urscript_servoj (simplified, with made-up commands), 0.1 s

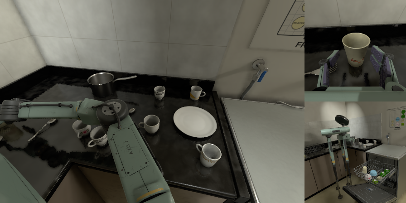R joints -52 92 -92 69 53 -27 -137, 214 853 935, -20 90 -37, 98 22 0, 86. Torso joints 601. Base. Head 32 39. Camera 229 45 1342, 66 41 -63, 52 -85 0
servoj([-0.9066, 1.6121, -1.6106, 1.2080, 0.9327, -0.4766, -2.3834])
rq_move(72)
set_torso([0.601])
set_base([0.000, 0.000, 0.0000])
set_head([0.5501, 0.6790])

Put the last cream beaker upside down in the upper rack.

servoj([-0.9701, 1.5816, -1.6325, 1.0974, 0.9501, -0.4259, -2.4232])
